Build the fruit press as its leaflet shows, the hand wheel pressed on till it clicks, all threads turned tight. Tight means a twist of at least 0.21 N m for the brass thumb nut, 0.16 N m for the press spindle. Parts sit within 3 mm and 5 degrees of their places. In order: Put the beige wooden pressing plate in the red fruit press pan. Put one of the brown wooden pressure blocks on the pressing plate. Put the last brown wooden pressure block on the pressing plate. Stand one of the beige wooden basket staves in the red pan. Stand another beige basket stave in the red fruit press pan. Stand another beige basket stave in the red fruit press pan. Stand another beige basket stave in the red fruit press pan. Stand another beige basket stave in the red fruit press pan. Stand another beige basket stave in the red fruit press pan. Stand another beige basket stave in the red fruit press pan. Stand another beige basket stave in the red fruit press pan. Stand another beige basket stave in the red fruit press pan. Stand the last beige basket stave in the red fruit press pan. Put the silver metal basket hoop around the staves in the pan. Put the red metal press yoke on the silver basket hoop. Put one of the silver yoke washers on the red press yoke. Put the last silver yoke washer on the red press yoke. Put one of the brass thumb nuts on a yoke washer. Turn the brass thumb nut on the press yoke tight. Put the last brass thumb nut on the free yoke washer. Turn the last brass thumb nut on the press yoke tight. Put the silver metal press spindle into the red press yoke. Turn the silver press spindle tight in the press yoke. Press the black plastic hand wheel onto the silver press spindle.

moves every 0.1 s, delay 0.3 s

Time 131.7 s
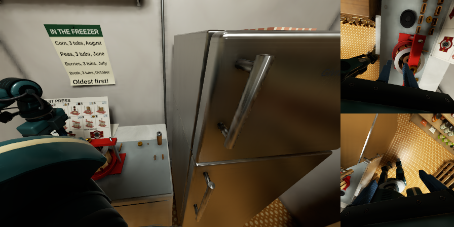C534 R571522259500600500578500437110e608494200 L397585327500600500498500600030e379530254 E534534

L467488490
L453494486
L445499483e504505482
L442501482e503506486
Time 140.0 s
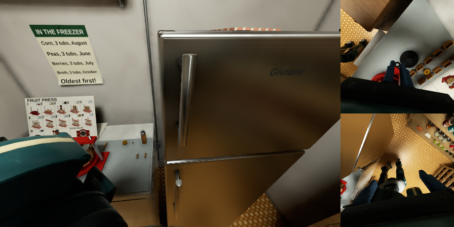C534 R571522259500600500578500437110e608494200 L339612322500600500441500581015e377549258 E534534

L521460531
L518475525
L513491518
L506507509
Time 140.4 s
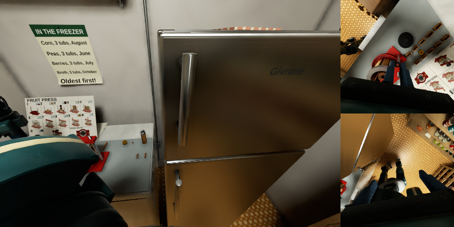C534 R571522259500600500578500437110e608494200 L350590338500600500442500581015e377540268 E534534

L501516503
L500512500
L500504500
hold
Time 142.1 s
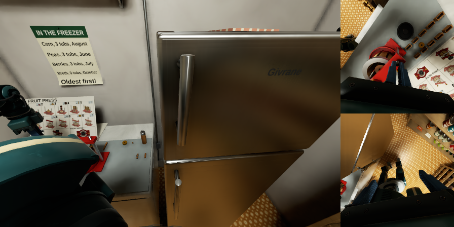C534 R571522259500600500578500437110e608494201 L353596344500600501441499581008e376542273 E534534

L500510500
L500505500
L500501500
L500498500
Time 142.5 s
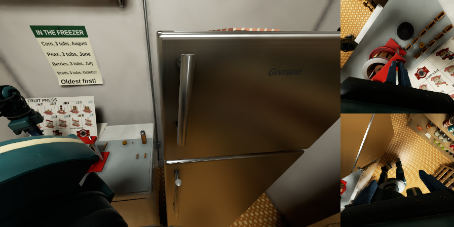C534 R571522259500600500578500437110e608494201 L353596344500600501441499581007e376542273 E534534

L500495500
L500489500
L500485500
L500484500
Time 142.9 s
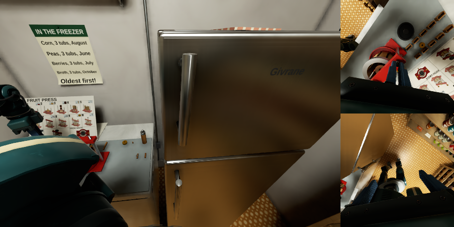C534 R571522259500600500578500437110e608494200 L354596343500600500441500581007e377541272 E534534

L500486500
hold
hold
L500501500
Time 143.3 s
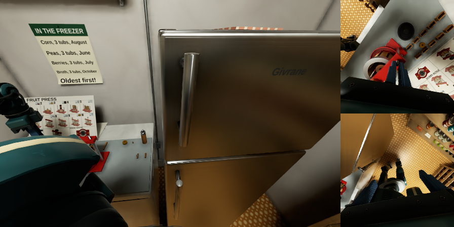C534 R571521258500600499578499437110e609494200 L354595343501600499442501581008e377540272 E534534

L500507501
hold
L500501499
hold
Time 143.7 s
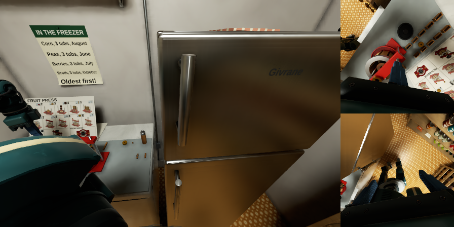C534 R571522259500600500578500437110e608494200 L354593343500600500441500581000e377540272 E534534

hold
L500500500500500500530
L500500500
hold
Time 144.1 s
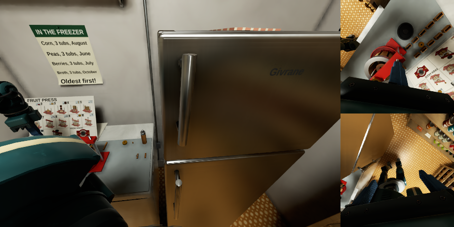C534 R571522259500600500578500437110e608494200 L354593343500600500442500581000e377540272 E534534

hold
hold
hold
L500499500
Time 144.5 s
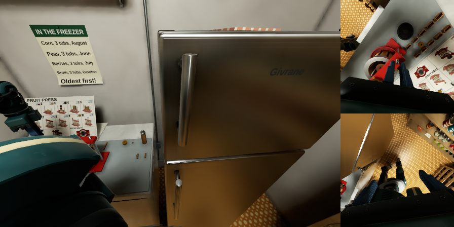C534 R571522259500600500578500437110e608494200 L354593343500600500441500581023e377540272 E534534

L500491500
L501482501500501500532
L509477506500505500500
L520476513500510500500
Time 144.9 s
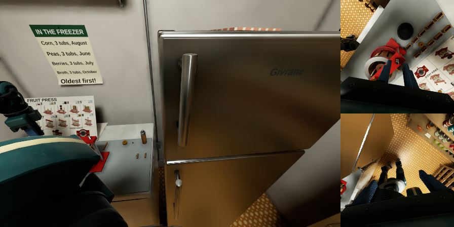C534 R571522259500600500578500437110e608494200 L354593343500600500442500581030e377540272 E534534

L534481523500518500500
L545488530500525500500e503500524
L547495531499526500500e504505529
L542499528500523500500
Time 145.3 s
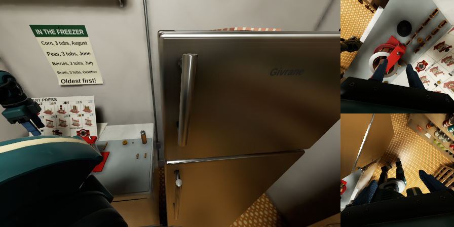C534 R571522259500600500578500437110e608494200 L360583348500600500451500587058e377537277 E534534

L527507518500515500500
L513515508500508499500
L504513503
L501505501
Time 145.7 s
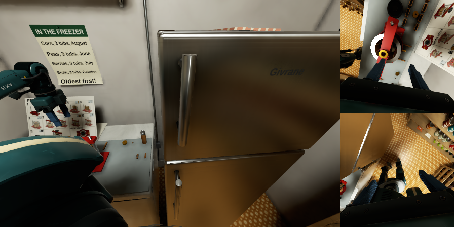C534 R571522259500600500578500437110e608494200 L379581360500600500485500599062e379538287 E534534

hold
hold
hold
B498503500
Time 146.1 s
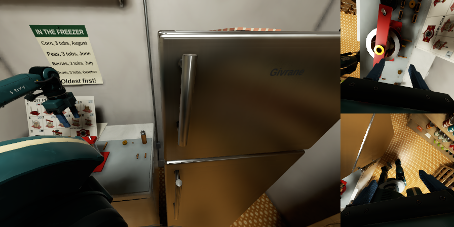C534 R571522259500600500578500437110e608494200 L381585362501600500490501599062e379539287 E534534

B495510499
B490518499
L498502500500500500500 B486524499
B484528499
L499500500 B483531498
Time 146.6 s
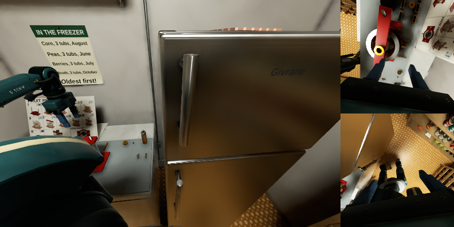C534 R571522259500600500578500437110e606494200 L381585362500600500489500599062e377539288 E534534

B483530498
B485528498
B488522499
B491516499
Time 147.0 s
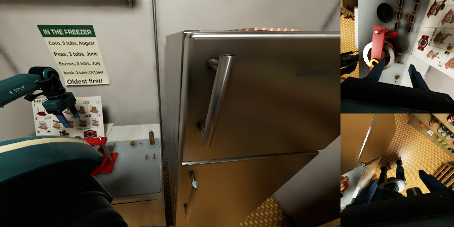C534 R571522259500600500578500437110e606494200 L381585362500600500489500599062e377539288 E534534

B495508500
hold
hold
hold
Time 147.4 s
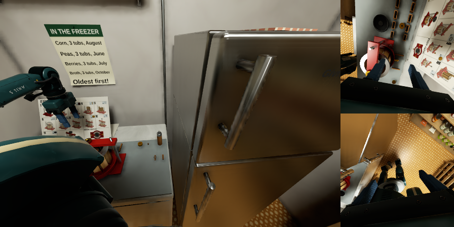C534 R571522259500600500578499437110e609494200 L381585361501600500489500599062e380539287 E534534

hold
hold
hold
hold
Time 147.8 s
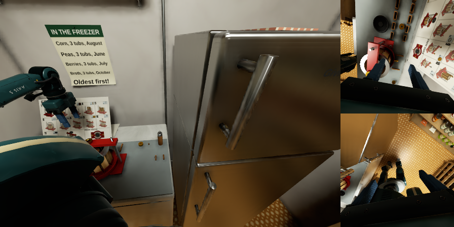C534 R571522259500600500578500437110e608494200 L381585362500600500489500599062e379539287 E534534

L500508500499500500500
L500518500498500500500
L500533501497500500500
L500546501496500500500
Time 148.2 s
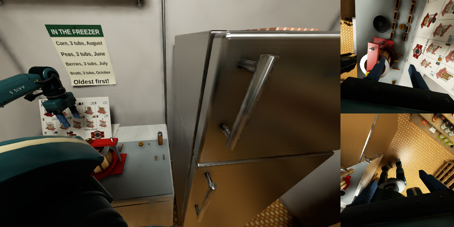C534 R571522259500600500578500437110e608494200 L381585362500600500489500599062e379539287 E534534

L500552500496499500500
L501554500e503506512
L500555499499500500500e503509511
L500553498
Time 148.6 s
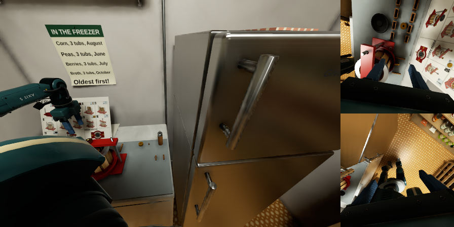C534 R571522259500600500578500437110e608494200 L381599362500600495490505599062e380539290 E534534

L500545498
L500537499
L501527500
L500518500
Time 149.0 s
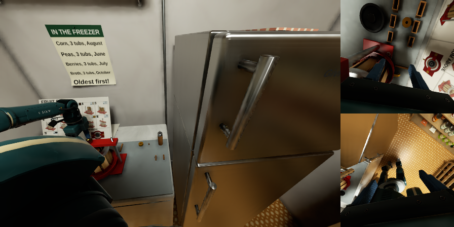C534 R571522259500600500578500437110e608494200 L381626361500600492489508599062e382542297 E534534

L500509500
L500503500
hold
hold
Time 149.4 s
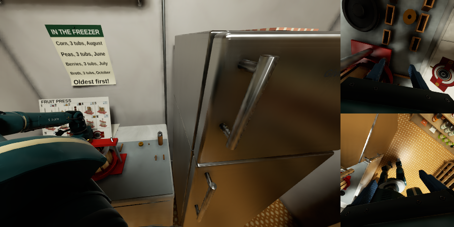C534 R571522259500600500578500437110e608494200 L381636361500600493489507599062e384543301 E534534

L500504499
L500509499
L501511499
L501510499
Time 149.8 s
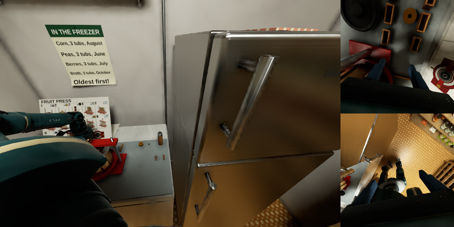C534 R571522259500600500578500437110e608494200 L381637361500600493489507599062e384543301 E534534

L501508499
L500505499
L500503500
hold
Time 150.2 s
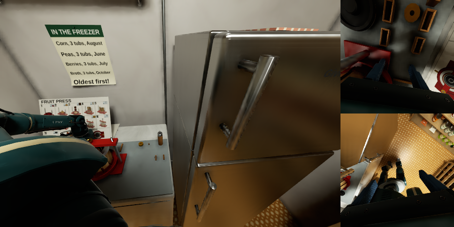C534 R571522259500600500578500437110e608494200 L381641361500600493489507599062e385544303 E534534

L497503501
L495503502
L492503502
L491503503
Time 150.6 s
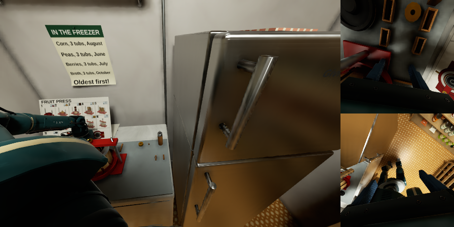C534 R571522259500600500578500437110e608494200 L381642361500600492489508599062e385544304 E534534

L491503503
L492502502
L495502501
hold
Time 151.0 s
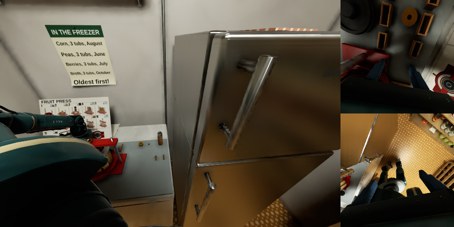C534 R571522259500600500578500437110e608494200 L378642362501600492489508599062e386544305 E534534

hold
L495502502
L491502505
L491502506
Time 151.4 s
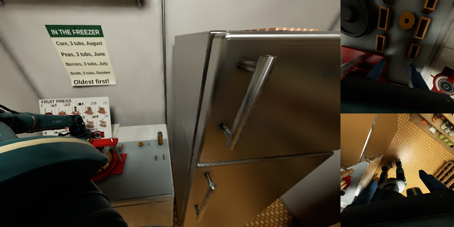C534 R571522259500600500578500437110e608494200 L377642362501600492489508599062e386544306 E534534

L494502506
L496501506501500500500
L497501506502500500500
L498502505503500501500
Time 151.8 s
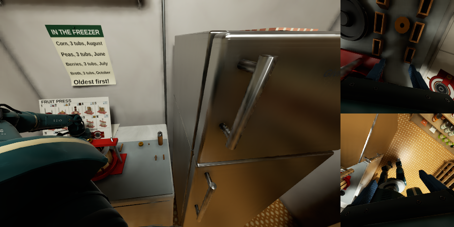C534 R571522259500600500578500437110e608494200 L374642364500600492489508599062e387545308 E534534

L499504504504500501500
L500504503504500500500
L500504503504500500500
L500503504
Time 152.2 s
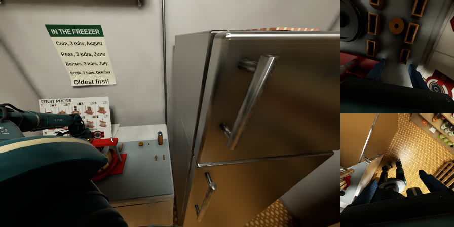C534 R571522259500600500578500437110e608494200 L373643366500600496489504599062e388545308 E534534

L500502505
L501501506
L501500506
L500500505
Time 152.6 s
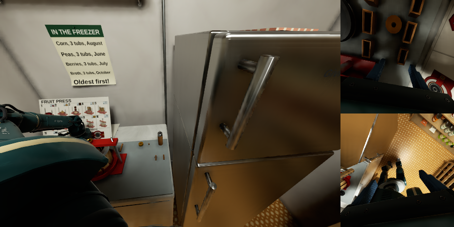C534 R571522259500600500578500437110e608494200 L373644368500600500489500599062e388546309 E534534

L500500505
hold
hold
hold
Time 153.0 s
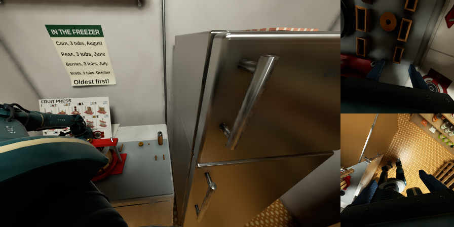C534 R571522259500600500578500437110e608494200 L373644371500600500489500599062e390547311 E534534

L501491497
L502483493
L505485484e485494475
L507494477e485495473
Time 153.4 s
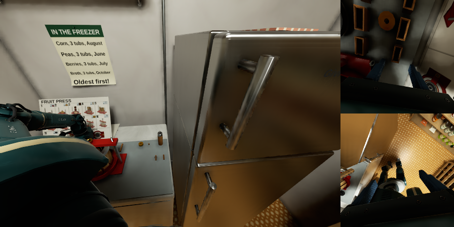C534 R571522259500600500578500437110e608494200 L374643370500600499489500599062e389546310 E534534

L505503482
L502509490
L501507495
L501502499
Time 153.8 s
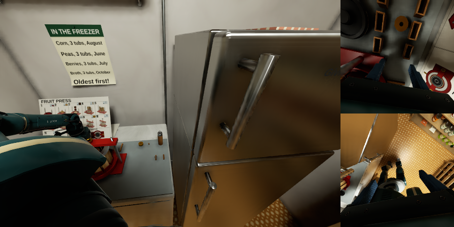C534 R571522259500600500578500437110e608494200 L376639363500600500489500599062e384544301 E534534

L500500503
L500500505
L500500506
L499500506
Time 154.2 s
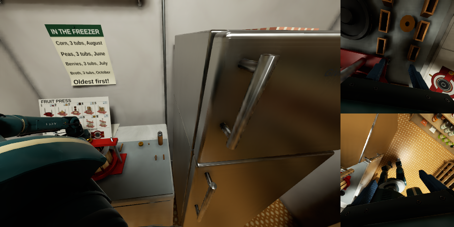C534 R571522259500600500578500437110e608494200 L376641362500600500489500599062e384544301 E534534

L499500506
L500500506
hold
hold
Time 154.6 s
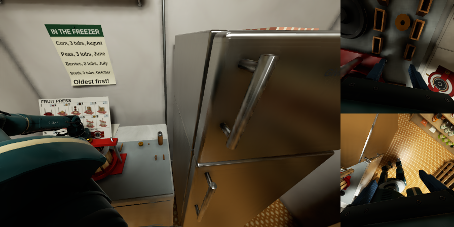C534 R571522259500600500578500437110e608494200 L376641364500600500489500599062e385544303 E534534

hold
L499503505
L499506509
L499508507
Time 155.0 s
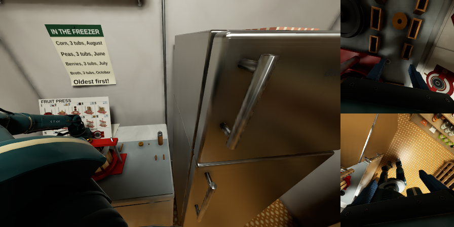C534 R571522259500600500578500437110e608494200 L376641365500600500489500599062e385544304 E534534

L499507503
hold
L500501501
L500501504
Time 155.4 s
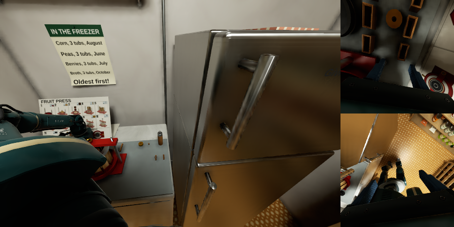C534 R571522259500600500578500437110e608494200 L375644368500600499489500599062e388546308 E534534

L500501507
L500501509
L499501509
L500501506
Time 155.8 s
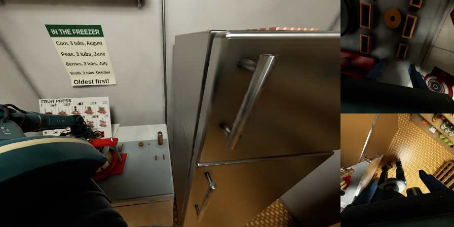C534 R571522259500600500578500437110e608494200 L375644369500600499489501599062e388546310 E534534

L500500502
L500494499
L500487496501500500463
L501488489
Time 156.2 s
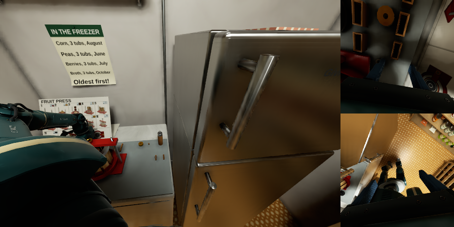C534 R571522259500600500578500437110e608494200 L375644372500600499489501599062e390547312 E534534

L502493482500500500500
L503497480
L503500483
L502501490
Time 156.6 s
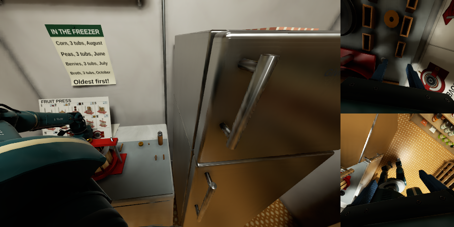C534 R571522259500600500578500437110e608494200 L376639367500600500489500599040e386545305 E534534

hold
hold
hold
hold
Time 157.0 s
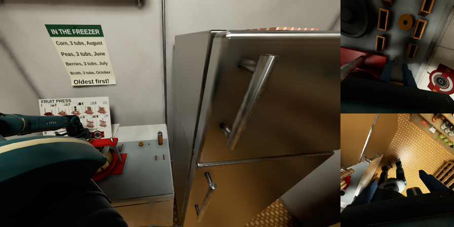C534 R571522259500600500578500437110e608494200 L377640362500600500489500599025e383543300 E534534

L499498501500494500500
L498496503500486500500
L496493505500476500500e499502500
L495492506500467500500e500502501
L495493505500462500500e500501501
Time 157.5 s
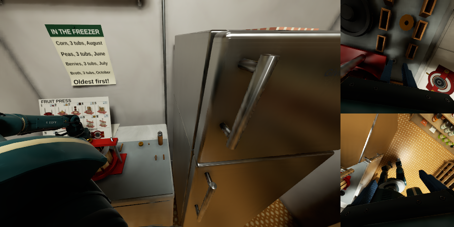C534 R571522259500600500578500437110e608494200 L376639363500600500479500598025e384543300 E534534

L497496503500460500500
L500498501500460500500
L500500499500459500500
L500500499500459500500
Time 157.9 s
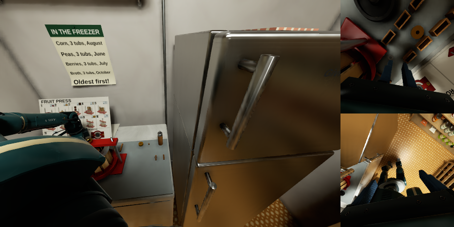C534 R571522259500600500578500437110e608494200 L374636365500600500437500577025e384544301 E534534

L500500499500459500500
L501500499500459500500e498501498
L501501498500460500500
L503505495500462500500
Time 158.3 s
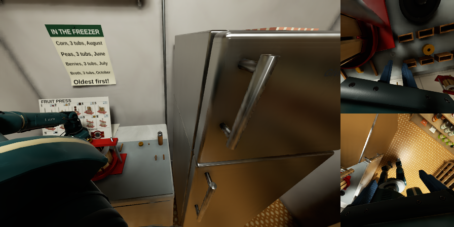C534 R571522259500600500578500437110e608494200 L374636365500600500403500526025e384543301 E534534

L504509490500465500500
L505509490500474500500
L504507492500484500500
L502503496500492500500
